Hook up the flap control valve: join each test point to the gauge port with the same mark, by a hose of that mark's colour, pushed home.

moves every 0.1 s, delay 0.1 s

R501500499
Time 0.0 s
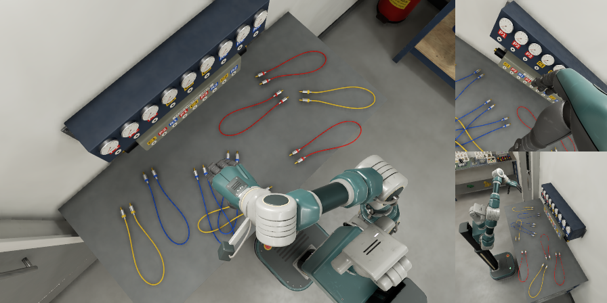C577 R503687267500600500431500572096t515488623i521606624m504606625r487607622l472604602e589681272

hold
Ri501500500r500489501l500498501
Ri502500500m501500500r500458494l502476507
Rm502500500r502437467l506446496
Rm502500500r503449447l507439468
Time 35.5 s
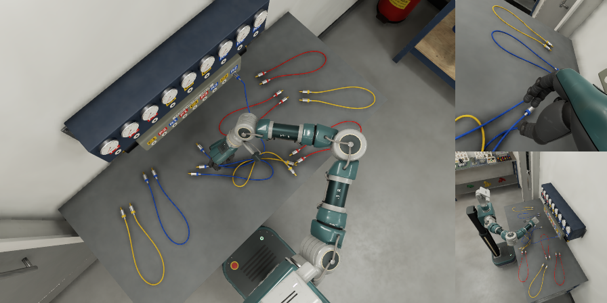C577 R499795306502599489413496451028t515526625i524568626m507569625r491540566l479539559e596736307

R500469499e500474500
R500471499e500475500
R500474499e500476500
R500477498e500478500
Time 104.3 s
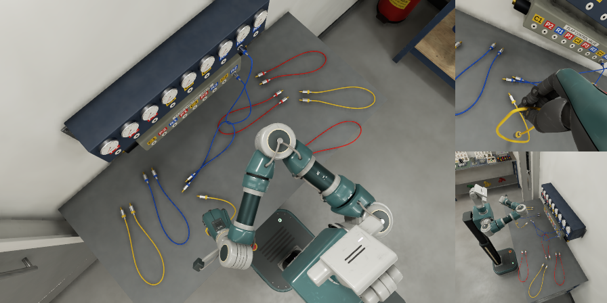C577 R491771249491599494456501590000t516548622i527548625m505543622r490543556l478542551e537709304

R507536499501500500500e496536503
R497537490
R491537482
R489536479
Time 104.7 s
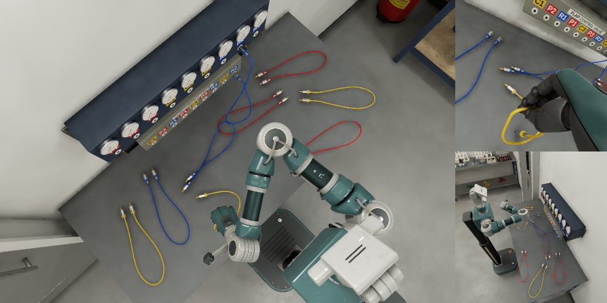C577 R495784250491599495456501590000t516549622i526547624m505542621r490543556l478542551e536720306

R489535478e495574485
R489534478m500496497e501586485
R490535479m500496498e503574480
R488531477e500546475
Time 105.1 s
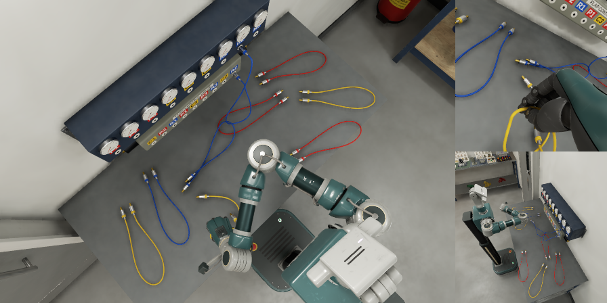C577 R491799242491599495456501590000t516550621i526547624m505540620r490543556l478542551e533744299

R489533475500500500500e503546473
R489532475e505544471
R489532475e506541470
R489531476e507536470
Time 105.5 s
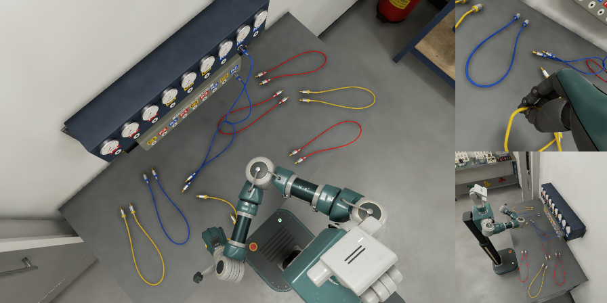C577 R486811232492600495456501590000t516550621i526547624m505540620r490543556l478542551e533762288

R490529478e506529472
R492525481e507524475
R494520485e506517480
R496515489
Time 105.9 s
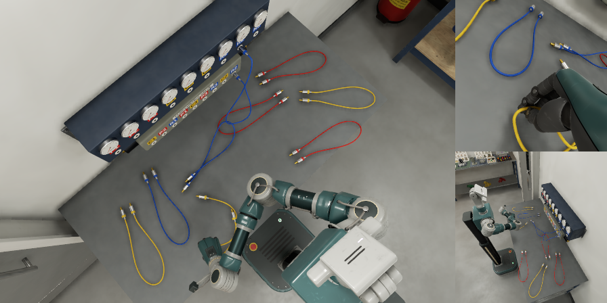C577 R481823224491600495456500590000t516550621i526547624m505540620r490543556l478542551e536774276

R498508494
hold
hold
hold
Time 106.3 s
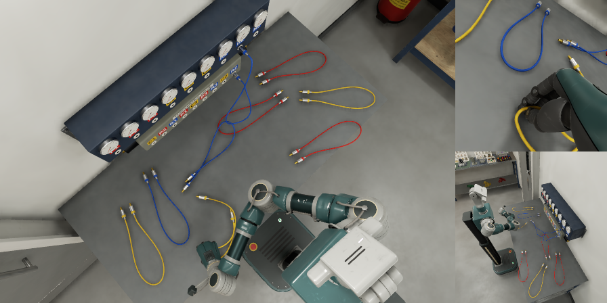C577 R480827221491599495456500590000t516550621i526547624m505540620r490543556l478542551e537777272

Rt502514493i495493497m500499499r500500501
Rt500497499i497504500m501513503r500499504l501498502
Rt499477503i499519502m501529505r500498508l500499505
Rt499469504i499524501m501533506r500499505l500498505
Rt498469505i500520501
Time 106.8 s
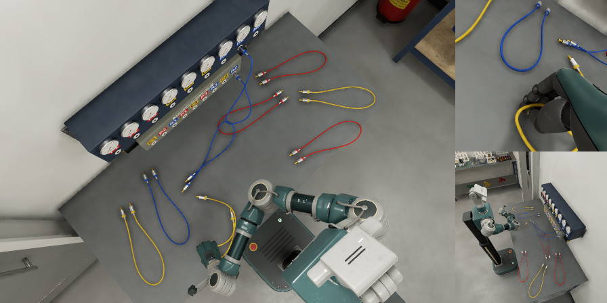C577 R480827221491599495456500590000t517550620i525554625m505545619r490541560l479540553e537777273

Rt499485501i499515499m501513501r500500502l500500502
R501501500i499505499m501508501l501500502
Rm500506501r500500502
Ri500499500m500505501r500500502l500500502
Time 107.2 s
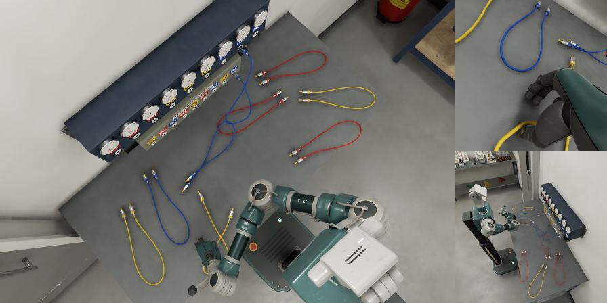C577 R480827221491599495456500590039t515520624i524575625m506573625r490541564l478540557e537776273

Rm500505501l500500502
R503500501
R506498502r500499501
R511496505m500503501
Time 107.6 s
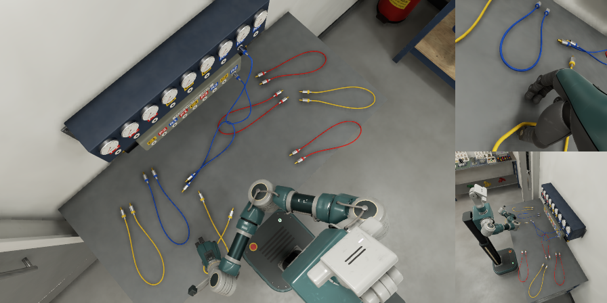C577 R481827221491599495456500590041t515519624i524575625m506576625r490541566l478539559e537776273

R516493507m500501501
R519488509m500497500
R519481508e500493516
R515475506e490477517
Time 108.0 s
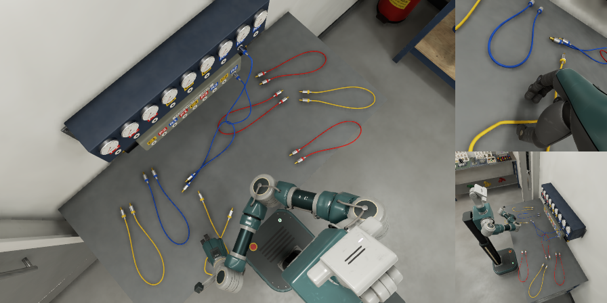C577 R487823224491599495456500590041t515519624i524575625m506577626r490540566l478539560e538777277

R510471504e481463515
R505476502m500499500e482464510
R503487500e490480504
hold
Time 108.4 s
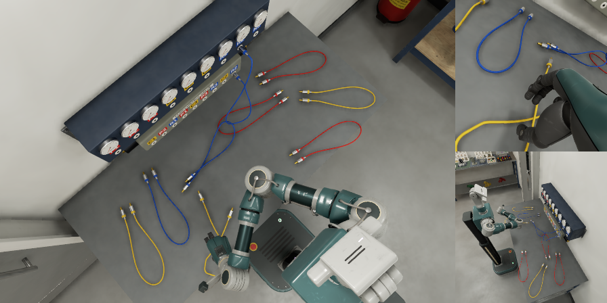C577 R490814226491599495456500590040t515519624i524575625m506575626r490540566l478539560e533765283

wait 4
R500500499
hold
R500500499
hold
hold
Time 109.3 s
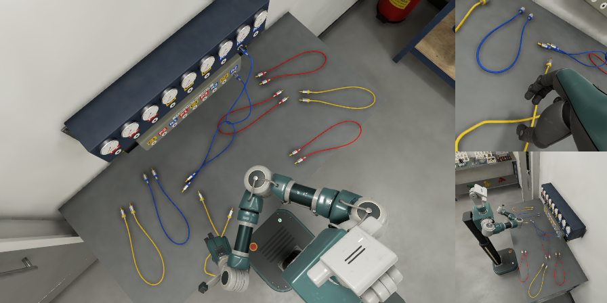C577 R490813225491599495456501590040t515519624i524575625m506574626r490540566l478539560e532764283

R501491499e495490501
R501481499e490478503
R500473499e487468503
R500471499e488467503
R501474499e490470502
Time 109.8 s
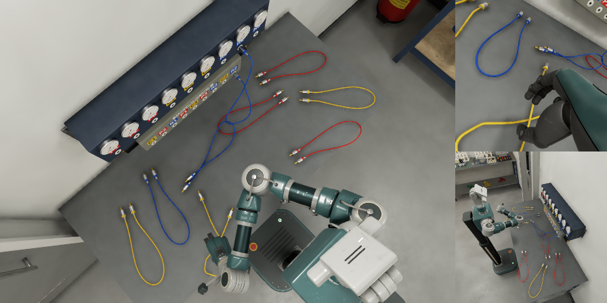C577 R490807225491599495456500590040t515519624i524575625m506574626r490540566l478539560e529757284

R501480500e493477502
R501489500
R501496499
hold
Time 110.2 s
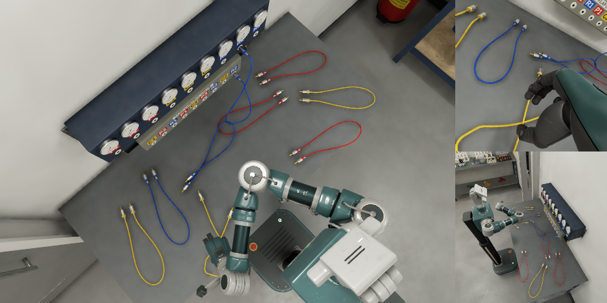C577 R490799225491599495456501590040t515519624i524575625m506574626r490540566l478539560e526748285

hold
B500503500
B500510500
B500522500
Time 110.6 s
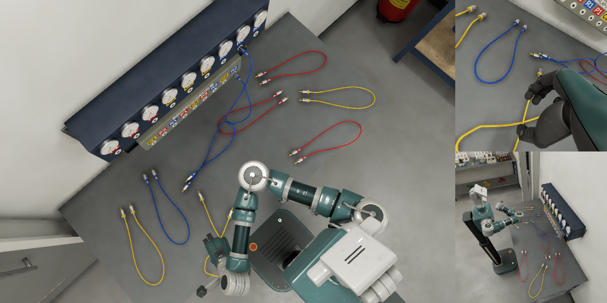C577 R490799225491599495456501590040t515519624i524575625m506574626r490540566l478539560e526748284

B500535500
B500546500
B500554500
B500558499
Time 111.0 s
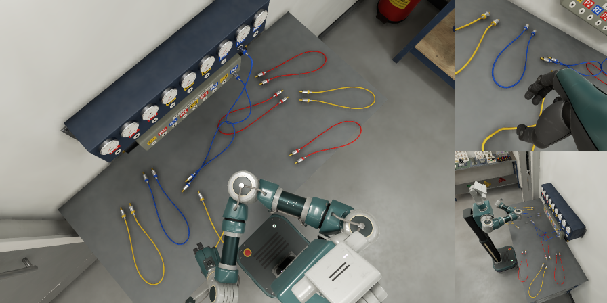C577 R480799215491599495456501590040t515519624i524575625m506574626r490540566l478539560e517748276

B500560499
B500558499
B499554500
B499547500
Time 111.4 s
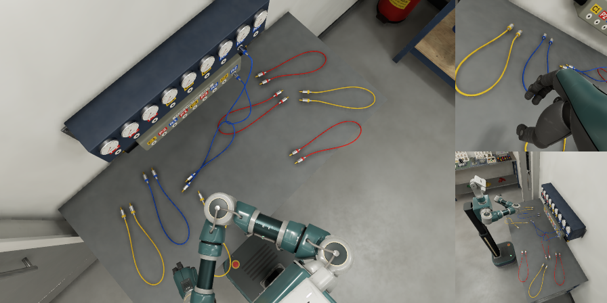C577 R462799199491599495456501590040t515519624i524575625m506574626r490540566l478539560e500748260

B500538500
B500527500
B500515500
hold
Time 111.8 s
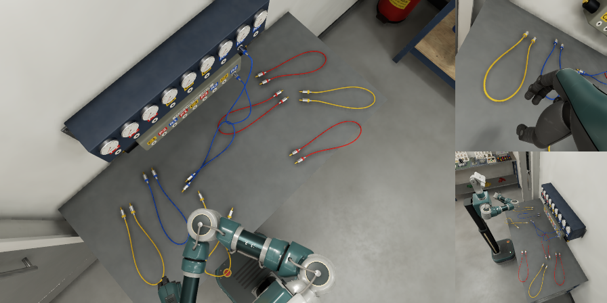C577 R452799189491600495456501590040t515519624i524575625m506574626r490540566l478539560e489748249

hold
hold
hold
hold
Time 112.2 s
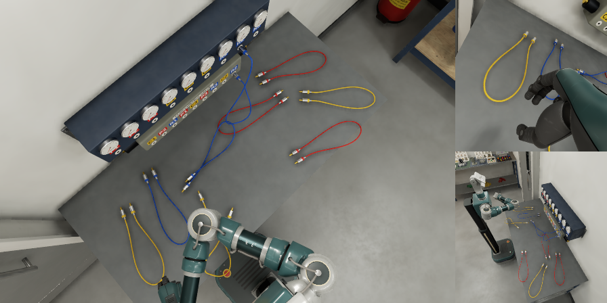C577 R452799189491599495456501590040t515519624i524575625m506574626r490540566l478539560e488748248

hold
hold
hold
hold
hold
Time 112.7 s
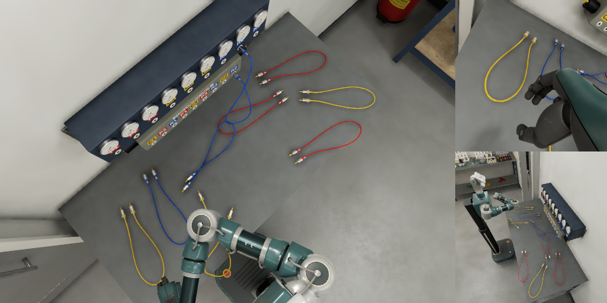C577 R452799189491599495456501590040t515519624i524575625m506574626r490540566l478539560e488748248

R501499499e499499501
Re498498501
Re497498501
Re497498501
Re496497501
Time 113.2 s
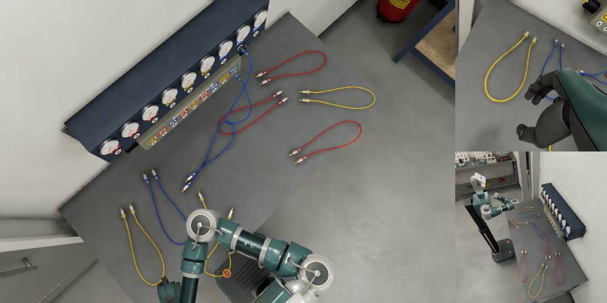C577 R452799189491599495456501590040t515519624i524575625m506574626r490540566l478539560e487747248

Re496499502
R501499500e497501502
Re498501501
Re498500501
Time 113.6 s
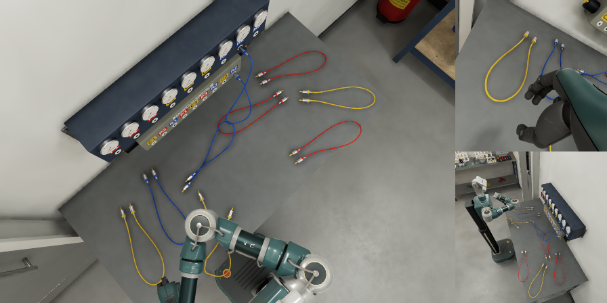C577 R452799189491599495456501590040t515519624i524575625m506574626r490540566l478539560e486747248

Re499500501
hold
Re499500500
hold
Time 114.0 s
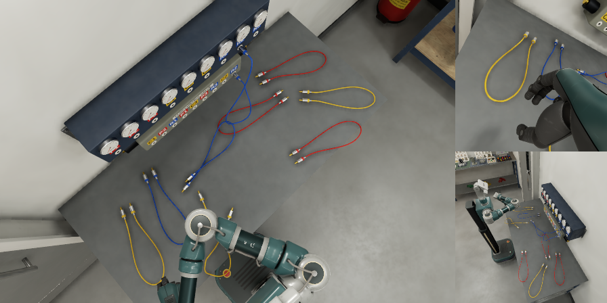C577 R452799189491599495456501590040t515519624i524575625m506574626r490540566l478539560e485747248

R501502499e500502500
hold
hold
hold
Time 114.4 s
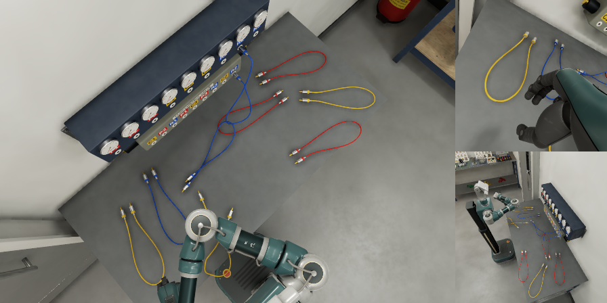C577 R452799189491599495456501590040t515519624i524575625m506574626r490540566l478539560e485747248

R504501511500504500500t500504500i500496500m500495500
R509502524500510500500e508476516
R514503540501518501500t500504500i500496500m500494500e513470525
R517503549501525501500t500504500i500496500m500496500
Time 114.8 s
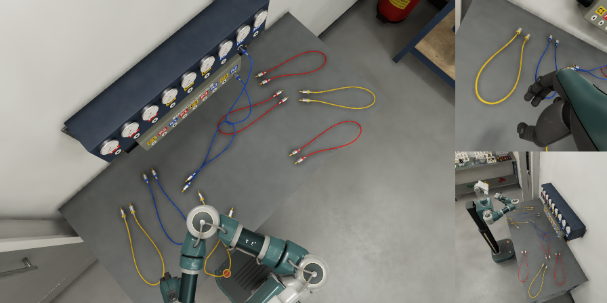C577 R454800195491599496464501593033t515522624i524571625m506570626r490540566l478539560e486745251

R518504550501529500500t500504500i500496500e517500531
R517505548501531500500t500501500i500499500e516498526
R516505544501531500500t500506499i499497500m500496499r500500499l500500499e515495521
R514505541501531500500t500501500i500499500m500499500r500501500l501500500e516493521
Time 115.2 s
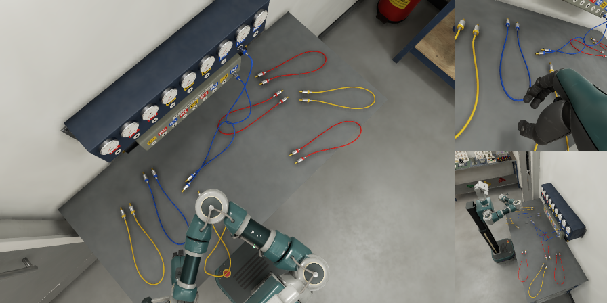C577 R460802215489599501503500600027t515526624i524568625m506567626r490540566l478539560e493740262

R514505540501531499500t501507499i500497500m500496499r500500499l500500499e516495520
R513505540501531499500t500499500i501500500m500502500r500500501l500500501e517496520
R514506541501531499500e518487518
R514507541501531499500i500501500e518475514
